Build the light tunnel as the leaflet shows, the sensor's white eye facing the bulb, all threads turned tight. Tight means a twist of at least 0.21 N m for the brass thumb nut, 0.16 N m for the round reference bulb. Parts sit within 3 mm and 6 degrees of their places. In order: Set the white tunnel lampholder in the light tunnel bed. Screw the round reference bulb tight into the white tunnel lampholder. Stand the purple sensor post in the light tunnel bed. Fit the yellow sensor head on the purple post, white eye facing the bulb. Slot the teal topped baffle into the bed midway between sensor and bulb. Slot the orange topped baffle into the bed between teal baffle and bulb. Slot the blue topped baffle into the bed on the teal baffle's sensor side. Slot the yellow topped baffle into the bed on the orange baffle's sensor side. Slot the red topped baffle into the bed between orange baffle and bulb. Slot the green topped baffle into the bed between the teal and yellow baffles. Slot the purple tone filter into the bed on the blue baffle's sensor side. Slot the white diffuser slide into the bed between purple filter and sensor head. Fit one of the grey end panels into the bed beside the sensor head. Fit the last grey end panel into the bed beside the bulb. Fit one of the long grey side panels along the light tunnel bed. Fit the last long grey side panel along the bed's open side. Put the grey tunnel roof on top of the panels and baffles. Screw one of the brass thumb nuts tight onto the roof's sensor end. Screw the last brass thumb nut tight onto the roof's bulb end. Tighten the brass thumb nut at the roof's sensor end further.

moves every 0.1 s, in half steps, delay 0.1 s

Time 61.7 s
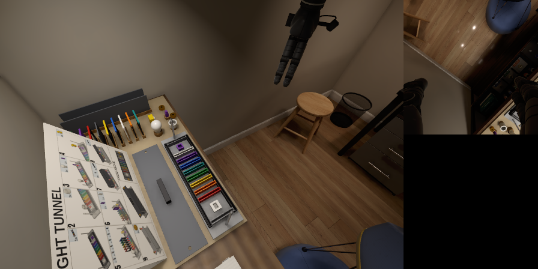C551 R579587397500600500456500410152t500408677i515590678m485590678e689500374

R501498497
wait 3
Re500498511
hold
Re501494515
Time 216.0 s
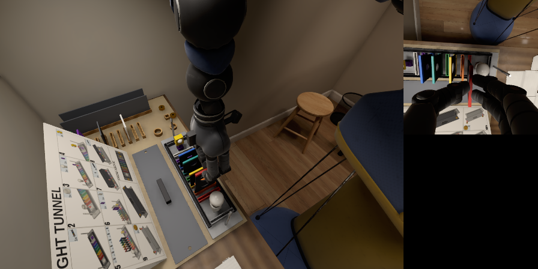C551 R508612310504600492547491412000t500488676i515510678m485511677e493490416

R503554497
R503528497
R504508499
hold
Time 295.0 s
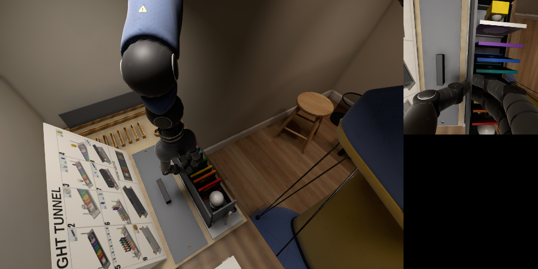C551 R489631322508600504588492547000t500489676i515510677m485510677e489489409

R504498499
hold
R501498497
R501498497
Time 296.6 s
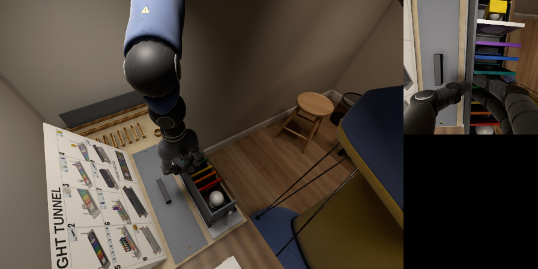C551 R490631322507600504588492547005t500486676i515513678m485513678e489489410

Rt500499500i500501500m500501500
Rt500498500i500501500
Ri500501500m500501500
Ri500501500
hold
Rt500496500i500505500m500505500
R502492499
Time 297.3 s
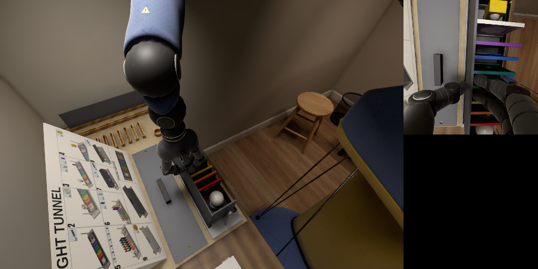C551 R490631322507600504588492547009t500483676i515515678m485515678e489489410

R502486499
R504478499
R501470502501502502500
R484466521499510504500
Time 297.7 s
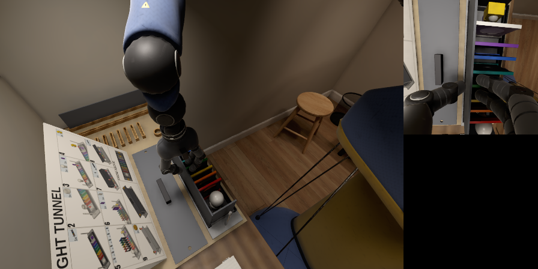C551 R490629322508600504588492547017t500480676i515519678m485519678e489488410

R465466545498522507500t500503500i500497500m500497500e541484566
R446478575495536510500t500502500i500498500m500499500e561494591
R431488596496544512500t500509497i500492498m500493498e569510602
R425496604497548514500t500501500i500499500m500499500e572516599
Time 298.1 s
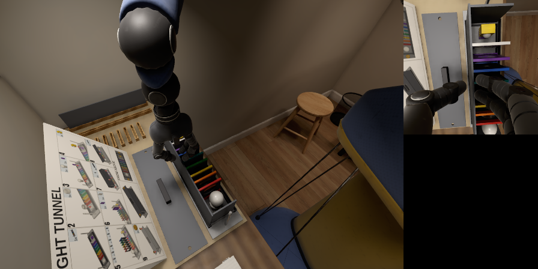C551 R483623332503600501594497533014t500481676i515518678m485518678e498484422

R424496602497550516500t500509497i500493498m500493498e568526586
R424496600500550517500t500497502i500502501m500501501e567546584
R424494600502550516500t500503499i500497499m500498499e559542570
R424498602504550516500t500495502i500503501m500502501
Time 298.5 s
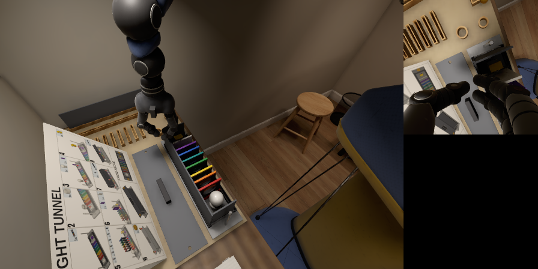C551 R466623354493600499600507498003t500488674i515513677m485513676e512490442

R422496601506550517500i500502501m500502501
R424496600506550517500
R424496600508550516500e513508512
R422496601509550514500e501504502
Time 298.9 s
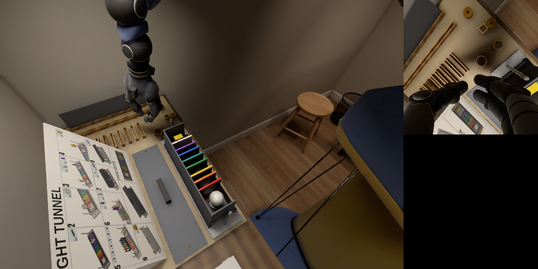C551 R450623377484598506591518462010t500483676i515515678m485515678e521495451

R420496597509550514500e491502493
R422500596511550513500e482506485
R422500595513548512500e473510478
R429502585512544510500e466510472
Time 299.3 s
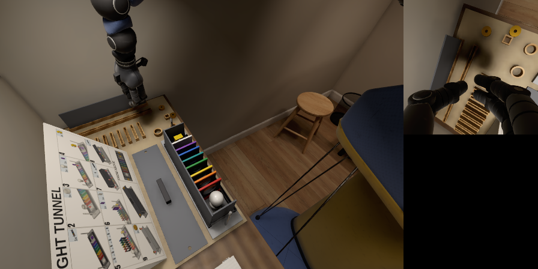C551 R433623399480596519569528433010t500483676i515515678m485516678e520495450

R441508572512538509500e466510470
R460520547509526507500e469516473
R478526523506514504500
R494520506503506503500
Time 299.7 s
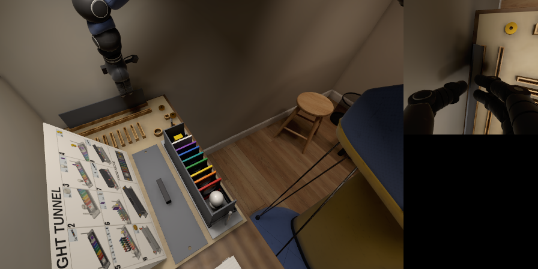C551 R420626416482593531547536419010t500483676i515515678m485516678e514497445

hold
hold
hold
hold
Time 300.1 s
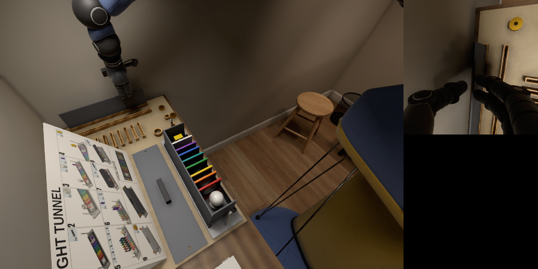C551 R419629417482593533544537419010t500483676i515515678m485516678e513498444

hold
R501496497
R501496497
R501496497
hold
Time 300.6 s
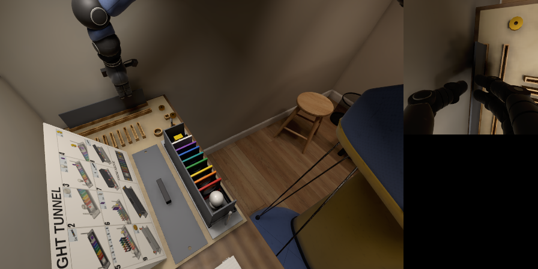C551 R419629417482593533545537419010t500483676i515515678m485516678e512498444

hold
R482496485
R457498471
R436498457
R429500456e439510431
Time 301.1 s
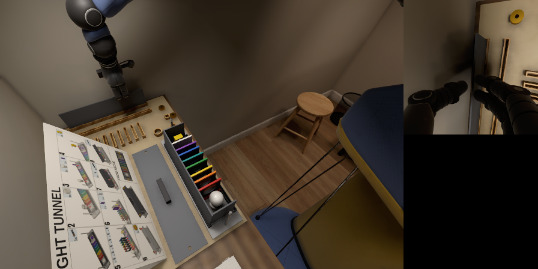C551 R414629415482593533545537419010t500483676i515515678m485516678e509499440

R439504462e448512438
R461512474e459516451
R484522487e478522474
R498526494
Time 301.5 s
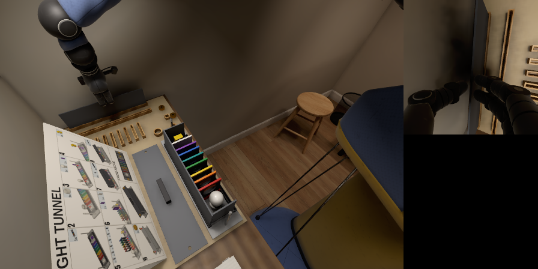C551 R401631407482593533545537419010t500483676i515515678m485516678e499500428

R504516499
R502502499500500500500
hold
Rt500503500i500496500m500497500
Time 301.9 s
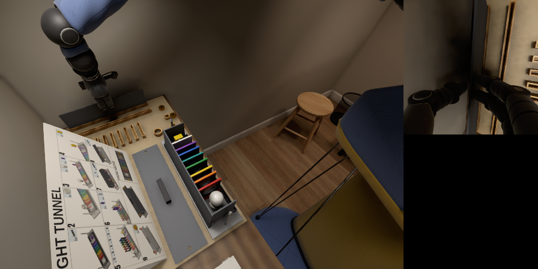C551 R400635407482593533545538419010t500483676i515515678m485516678e497502426

Rt500504500m500496500
Ri500495500m500496500
Rt500504500i500495500m500496500
Rt500499500i500500499m500496500
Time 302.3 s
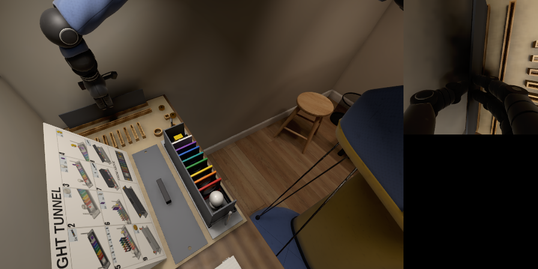C551 R400635407482593533545537419005t500486676i515513678m485513678e497502426

R503498497t500501500i500499500m500499500
Rt500509496i500492497m500494497
Rt500519491i500485494m500488494
Rt500525487i500481491m500483492
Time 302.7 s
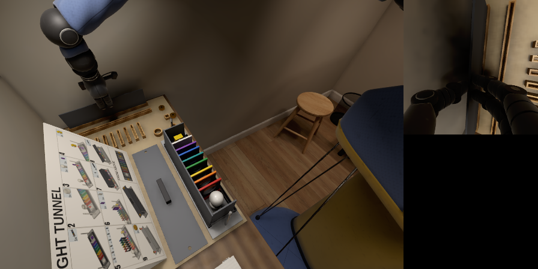C551 R400635407482593533545537419002t500486676i515511678m485511678e497503426

Rt500523488
hold
Rm500483492
hold
R502494499
R501486502493500498500
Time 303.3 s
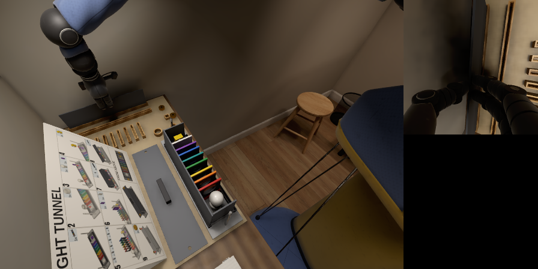C551 R400635407482593532545537419000t500488676i515510678m485510677e497503426

R501480502485500495500
R504476499480500492500
R507476491479500490500
R508476486479500489500
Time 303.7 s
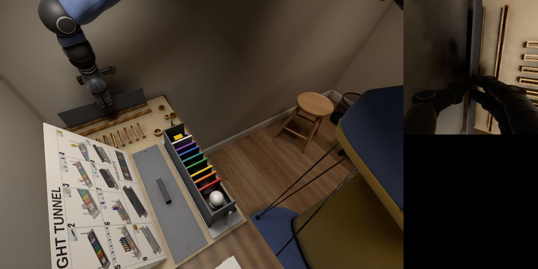C551 R400632407487597522546525415000t500489675i515510678m485510677e500502429

R509472484481500490500
R507446489489500493500t500520490i500481491
R508414493495498498500e508464505
R519388489497494499500e517450513
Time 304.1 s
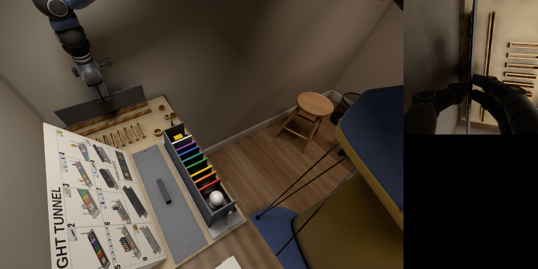C551 R402624404493599511547513413000t500490675i515510678m485510677e502501432

R534380481499488498500e523448517
R557390469499478498500e533452526
R575406456499470496500
R593430447498464494500
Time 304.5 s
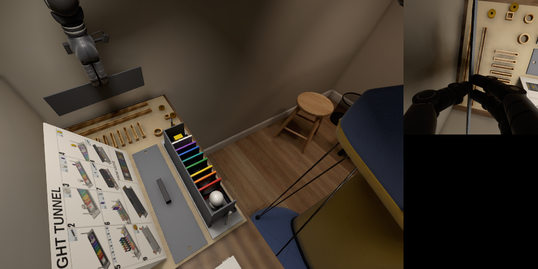C551 R410602399492599508557512419000t500490675i515510678m485510677e509489438

R601450440498460494500
R609470437498456494500e538490533
R612484434495454493500e534494530
R614492433495454491500e528500524
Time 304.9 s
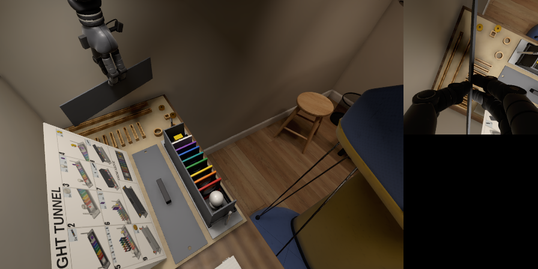C551 R431593386492600505579509440000t500490675i515510678m485511677e519484446

R614498433497454492500e525504523
R612500434499454492500e516506515
R614500433499456492500e512502510
R614500433498456490500e506500506
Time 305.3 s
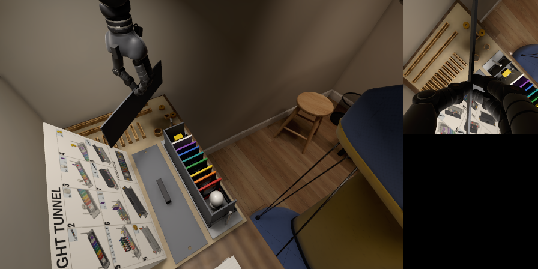C551 R455593372496600501595504469000t500490675i515510678m485511677e524483451

R613500431498454490500t500518491i500480490m500482491e501500502
R611500432499454492500e494498494
R613500431499454492500e490494489
R613502431499454492500e482470473
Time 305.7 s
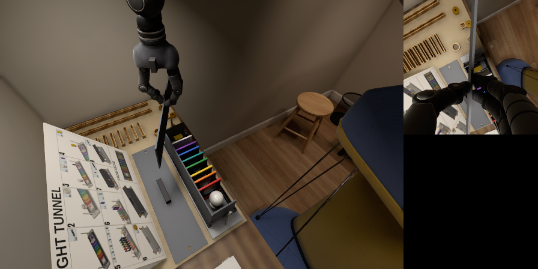C551 R478593358500600500600500501000t500490675i515510678m485510677e524482450

R613506431501454491500e474458463
R606510434501456491500e466472459
R598518441501462491500e460496459
R584532450502468493500e455506459
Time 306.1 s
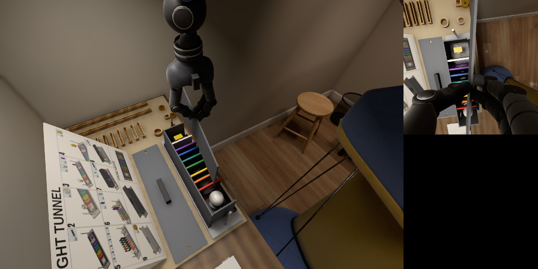C551 R501595345505600502594495533000t500490675i515510678m485510677e518474442

R567548461501474496500e456522461
R540568475499484496500e463544475
R516580490e474558488
R506582498e482562496
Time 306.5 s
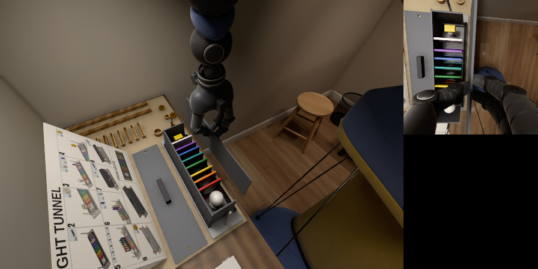C551 R512607338507600504588492547000t500490675i515510678m485510677e507478432

R501574497
R501562497e492564507
R503548497e497558510
R503524497e502532512
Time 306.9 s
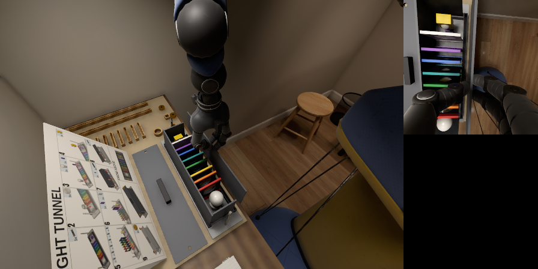C551 R512623338508600504588491547000t500490675i515510678m485510677e502490430

hold
hold
R504498499
hold
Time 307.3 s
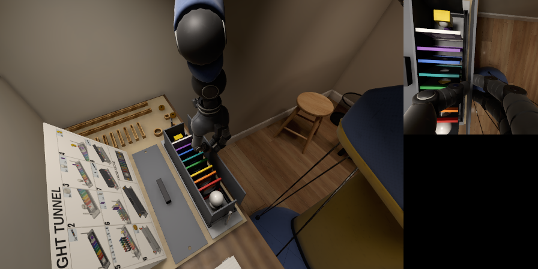C551 R512625338507600504588492547000t500490675i515510678m485510677e501494430

R499496496
R495496493
R493498492
R493498492
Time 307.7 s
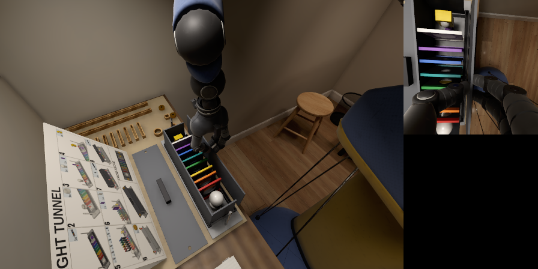C551 R511625338507600504588492547000t500490675i515510678m485510677e501494430

R493498492499502503500
R495498493t500517492i500479489m500481491
R496500495
R499502496
